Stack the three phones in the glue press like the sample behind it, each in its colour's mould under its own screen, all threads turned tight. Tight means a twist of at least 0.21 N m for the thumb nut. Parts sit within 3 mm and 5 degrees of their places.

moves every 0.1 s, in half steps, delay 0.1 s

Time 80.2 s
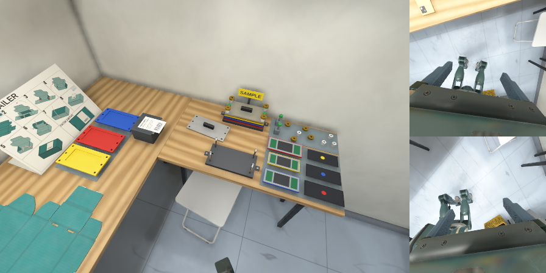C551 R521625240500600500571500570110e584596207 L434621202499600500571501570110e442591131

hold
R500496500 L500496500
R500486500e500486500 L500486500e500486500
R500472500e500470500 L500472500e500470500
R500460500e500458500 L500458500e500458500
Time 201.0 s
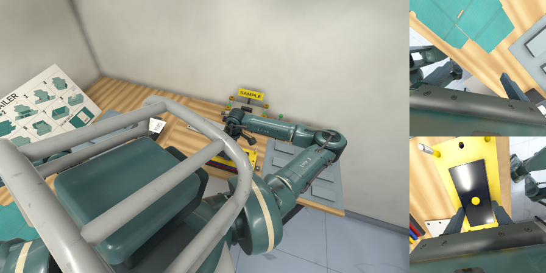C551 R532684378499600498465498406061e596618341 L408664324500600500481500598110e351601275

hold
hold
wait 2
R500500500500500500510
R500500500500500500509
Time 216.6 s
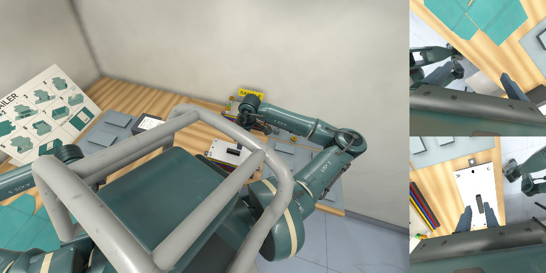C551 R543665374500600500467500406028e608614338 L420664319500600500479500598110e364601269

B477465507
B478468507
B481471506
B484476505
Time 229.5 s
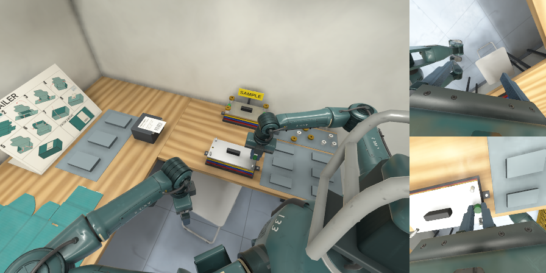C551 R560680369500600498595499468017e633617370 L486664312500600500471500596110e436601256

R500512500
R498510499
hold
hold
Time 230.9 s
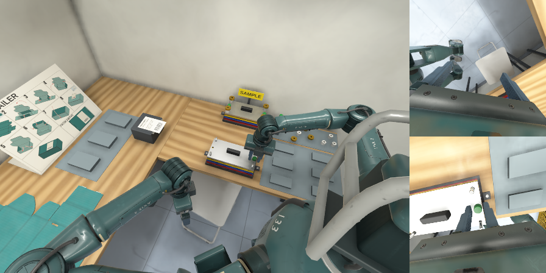C551 R559683369500600498595500468027e633618370 L486664312500600500471500596110e435601256

R509458509
R522454532
R537464555
R551480576501500498500
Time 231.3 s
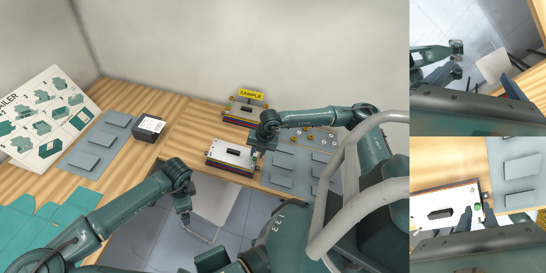C551 R561677370499600498595500468027e636615369 L486664312500600500471500596110e435601256

R557494586503500499500
R559504589
R559506589e525498491
R559506587501500498500
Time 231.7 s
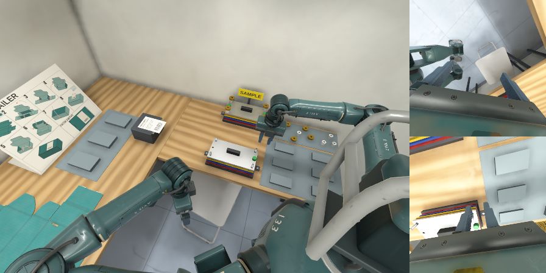C551 R571673386499600499595501468027e644615366 L486664312500600500471500596110e435601256

R559504587503500499500
R559504587
R559504589
R558506589503500499500
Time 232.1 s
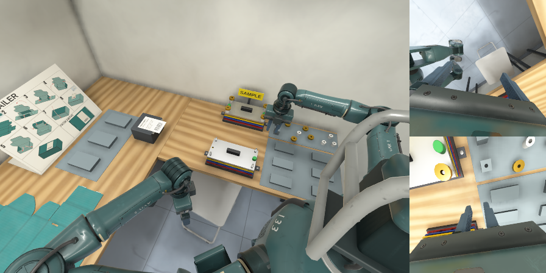C551 R584675405499600500595501468027e647615365 L486664312500600500471500596110e435601256

R557506586
R556504583
R552504579
R539506563
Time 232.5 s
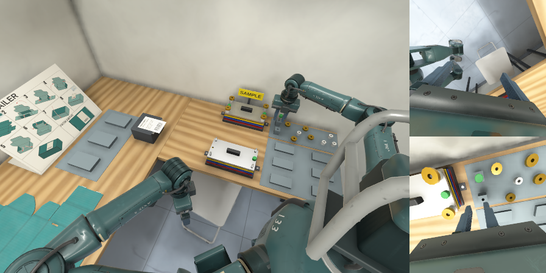C551 R596676423499600502595502468027e644617366 L486664312500600500471500596110e435601256

R527508543
R515504523
hold
hold
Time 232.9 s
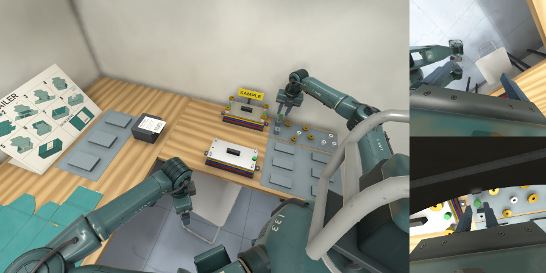C551 R604677435499600502595502468027e639618368 L486664312500600500471500596110e436601256

R498500499
hold
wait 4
R497500501
hold
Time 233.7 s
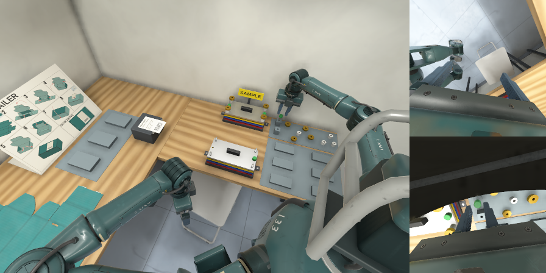C551 R604677436499600503595502468027e639618368 L486664312500600500471500596110e436601256

hold
hold
R500512500
R499524502501500498500
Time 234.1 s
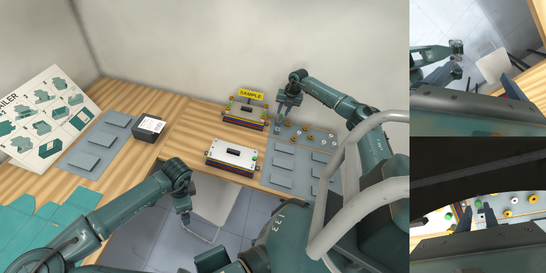C551 R604677436499600503595502468027e638618368 L486664312500600500471500596110e436601256

R499530502
R499526502
R502514501
R500504500
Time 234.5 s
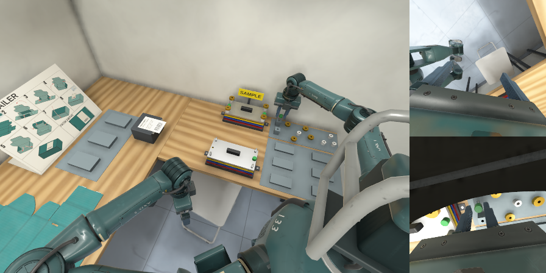C551 R604683436500600503595501468027e637620368 L486664312500600500471500596110e436601256

hold
hold
R502500501500502500486
hold
R500500500500500500500
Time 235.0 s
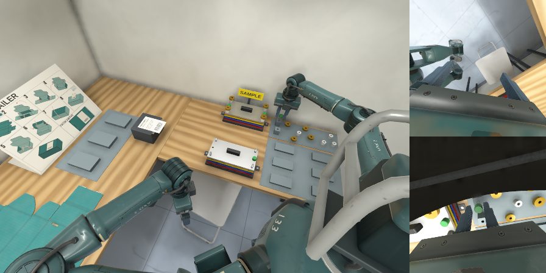C551 R604683436500600503595501468022e637620368 L486664312500600500471500596110e436601256

hold
hold
hold
R500480500
R500456500
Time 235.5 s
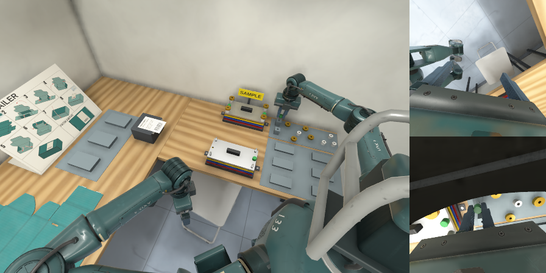C551 R604683436500600503595501468017e638620368 L486664312500600500471500596110e436601256

R500440500
R495438497
R470436484
R442438468
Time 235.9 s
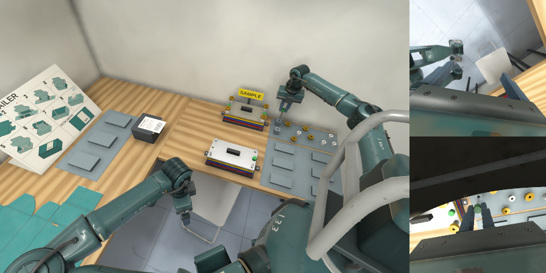C551 R603670436500600503595501468017e638616368 L486664312500600500471500596110e436601256

R424442456
R419448451e480468503
R414464449
R410480447
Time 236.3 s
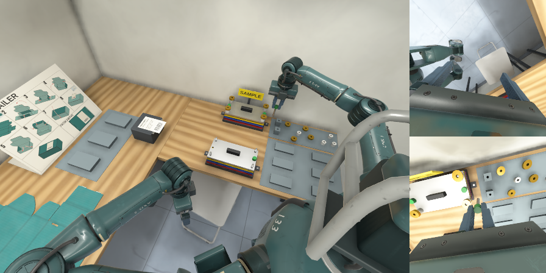C551 R587659427500600503595501468017e636610369 L486664312500600500471500596110e436601256

R407496445
R406506447500500500500
R404512446
R404512446
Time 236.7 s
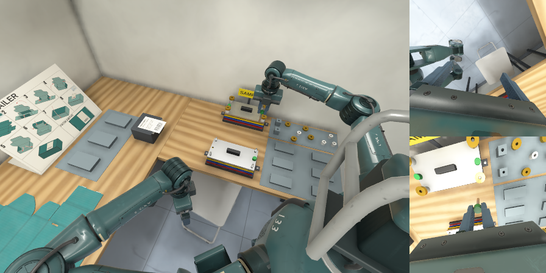C551 R568658415501600502595500468017e628608370 L486664312500600500471500596110e436601256

R405512444
R407512445
R407510445
R407510445
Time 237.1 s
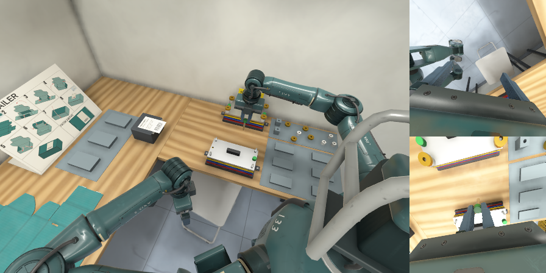C551 R550660405501600502595500468017e616609371 L486664312500600500471500596110e436601256

R405510444
R407512445
R409512446
R416512449
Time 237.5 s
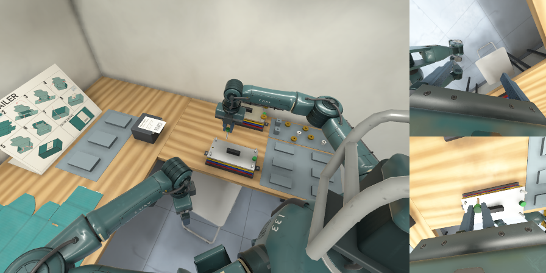C551 R530663394501600502595499468017e600610369 L486664312500600500471500596110e436601256

R434514461
R457516475
R480512490
hold
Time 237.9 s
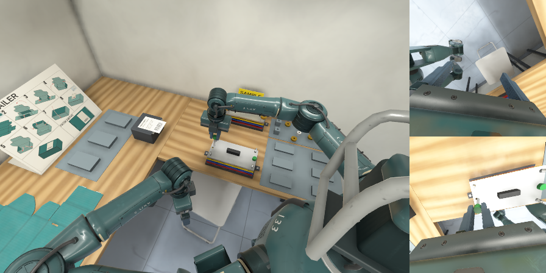C551 R516666385501600502595499468017e587611366 L486664312500600500471500596110e435601256

R500500500
hold
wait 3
R500502500499500502500
R498504499498500504500e504498502
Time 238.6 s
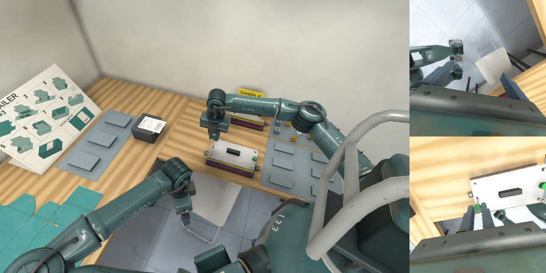C551 R515666385501600502595500468017e587612365 L486664312500600500471500596110e436601256

R498508499500500504500e505498503
R498510499
R500512500
R500512500
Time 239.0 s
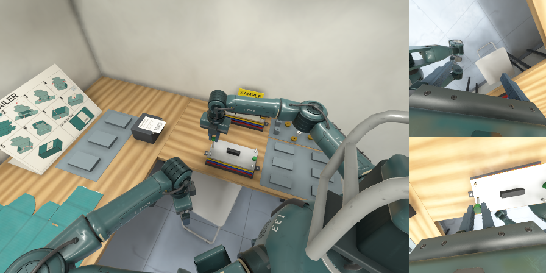C551 R515668385499600502595502468017e588612366 L486664312500600500471500596110e436601256

R500512500
R498510499
R498510499
R499510497
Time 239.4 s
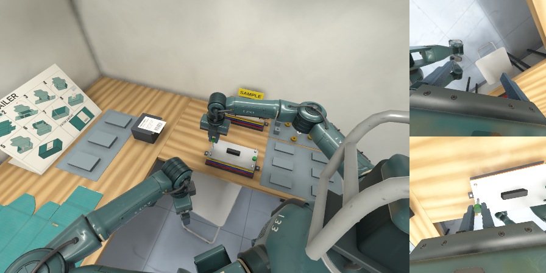C551 R515670385499600502595502468017e587613366 L486664312500600500471500596110e436601256

R501512498
R500512500
R500512500
R498512499
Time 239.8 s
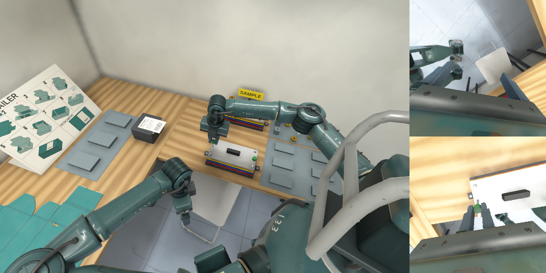C551 R515673385499600502595502468017e588614366 L486664312500600500471500596110e436601256

R499510497
R499510497
R501510498
R500512500
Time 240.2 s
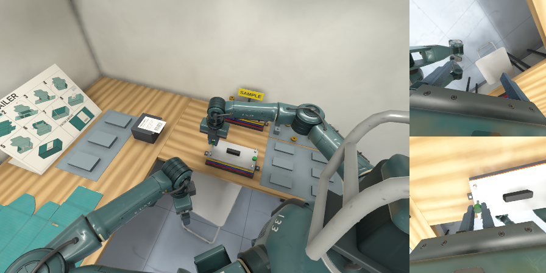C551 R515675385499600502595502468017e587615366 L486664312500600500471500596110e436601256

R500512500
R500512500
R500510500
R498510499
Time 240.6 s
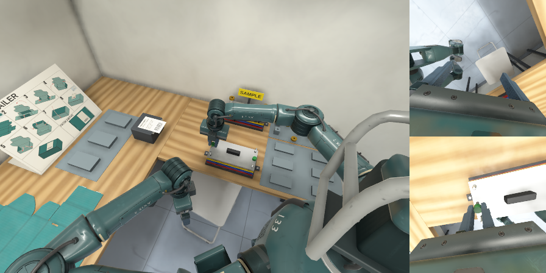C551 R515677385499600502595502468017e587616366 L486664312500600500471500596110e436601256

R498510499
R498512499
R498512499
R499512497
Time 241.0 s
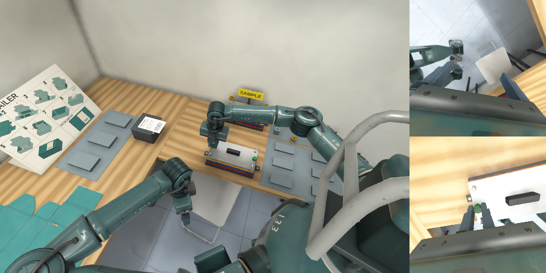C551 R515680385499600502595501468017e587618366 L487664312500600500471500596110e436601256

R499510497
R499510497
R499510497
hold
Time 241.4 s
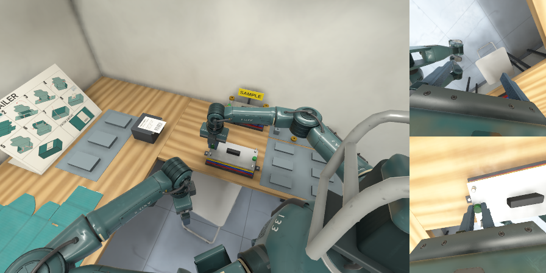C551 R515682385499600502595502467017e587619366 L487664312500600500471500596110e436601256

hold
hold
R499502497497500501510
hold
hold
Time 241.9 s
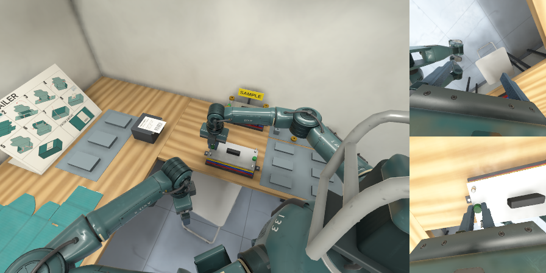C551 R515682385499600501595502467022e587619366 L486664312500600500471500596110e436601256

R500500500500500500500
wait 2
R502476501
R504452502500500500503
R513438505
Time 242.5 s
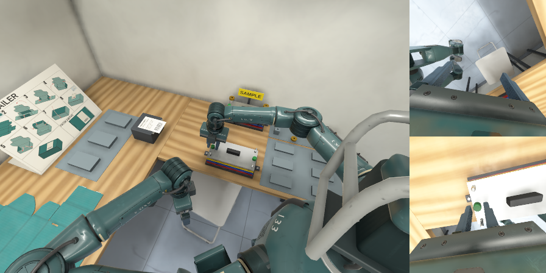C551 R515679385499600501595502468027e587619366 L486664312500600500471500596110e436601256

R528442510
R559460521
R585480528
R602498533
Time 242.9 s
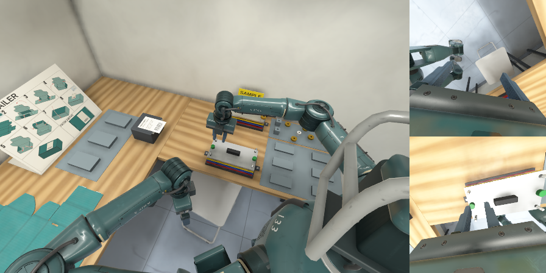C551 R521670387499600501595502468030e594613368 L486664312500600500471500596110e436601256

R604508534
R604516534
R604518534
R604516534
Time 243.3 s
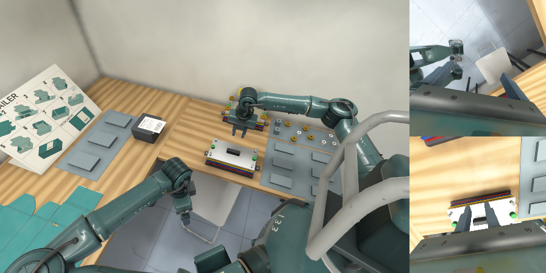C551 R546671394498600501595502468030e615613371 L486664312500600500471500596110e436601256

R601516535
R602516533498500499500
R602516533e574504484
R604516534499500497500e575500478
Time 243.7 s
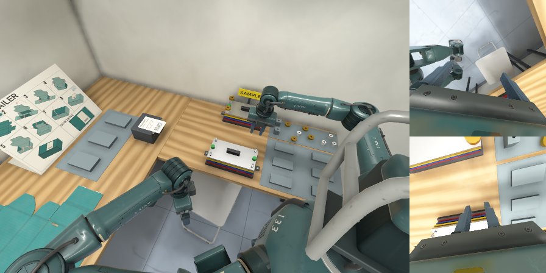C551 R567674401498600501595502468030e633615370 L486664312500600500471500596110e435601256

R604516534
R604518534498500499500
R604516534
R602516533
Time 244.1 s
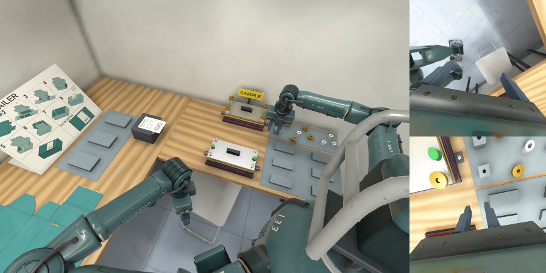C551 R589678408498600500595502468030e648616365 L486664312500600500471500596110e435601256

R602516533
R602516533498500499500
R602518533
R597524530
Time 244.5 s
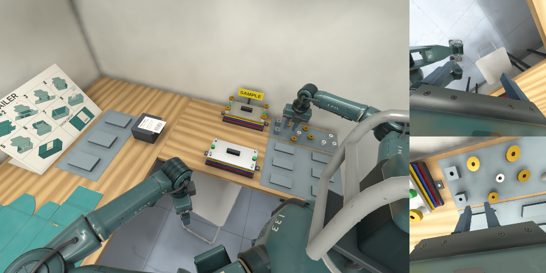C551 R608681413498600500595502468030e658618359 L486664312500600500471500596110e435601256

R587530527
R562536519
R533538510
R513526505
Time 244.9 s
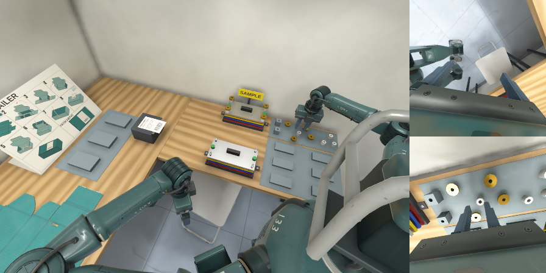C551 R626687419498600500595502468030e663621355 L487664312500600500471500596110e435601256

R504510502
hold
hold
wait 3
R497512496498498499500
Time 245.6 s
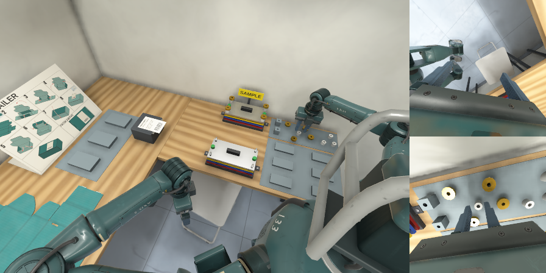C551 R628690419498600500595501468030e663622355 L486664312500600500471500596110e435601256

R497524494e495500504
R498528495
R499522497
R501514498
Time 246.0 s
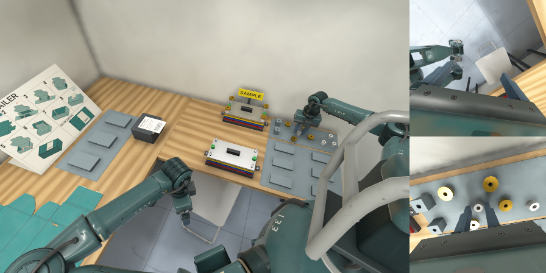C551 R627694419499600499595501468030e663622356 L486664312500600500471500596110e436601256

R500506500
hold
hold
R500500500500500500483
hold
